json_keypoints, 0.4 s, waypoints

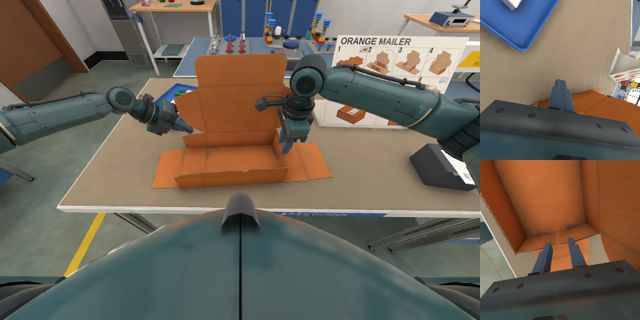R 445 -131 879, 6 1 -100, 100 6 6, 31. L 550 181 847, 29 -64 -71, 5 -73 68, 0. Base. Head 0 52. Camera 103 1 1241, 62 0 -79, 0 -100 0
{"right": {"points": [437.7, -131.9, 998.9, 419.7, -132.2, 877.6, 470.3, -128.9, 880.7]}, "left": {"points": [515.3, 257.6, 932.9, 550.2, 173.6, 854.0, 549.2, 188.3, 840.5]}, "base": [0.0, 0.0, 0.000], "head": [0.002, 0.907]}

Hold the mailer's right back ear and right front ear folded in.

{"right": {"points": [438.4, -132.7, 986.6, 417.1, -133.3, 865.7, 468.8, -129.9, 867.7]}, "left": {"points": [516.8, 254.8, 927.9, 552.3, 170.7, 849.2, 551.2, 185.7, 835.5]}, "base": [0.1, 0.1, 0.000]}
